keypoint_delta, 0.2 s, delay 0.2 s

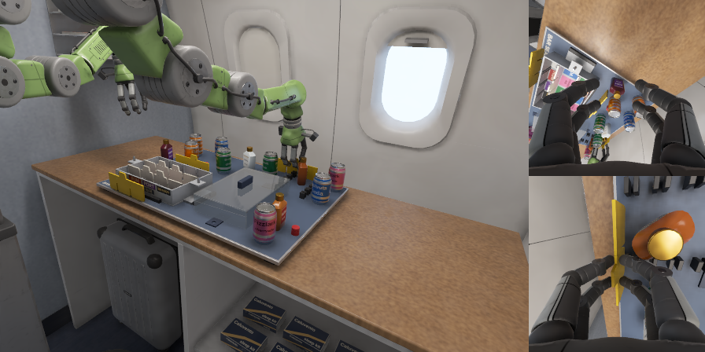R 129 363 1030, 16 96 25, -52 29 -80, 5, tips 18 -10 146, 18 11 146, -18 11 146, -18 -11 146. L -437 214 1082, 17 98 1, -4 0 100, 49, tips 18 33 146, 18 -33 146, -18 -33 146, -18 33 146. Base. Camera 435, 2 38 93, 100 -5 0

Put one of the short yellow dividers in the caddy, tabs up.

R499493500499502496503500503t500505498i500493497m500493497r500510497 L500500500499500505500500496t500500500i500500500m500500500r500500500 B500500500
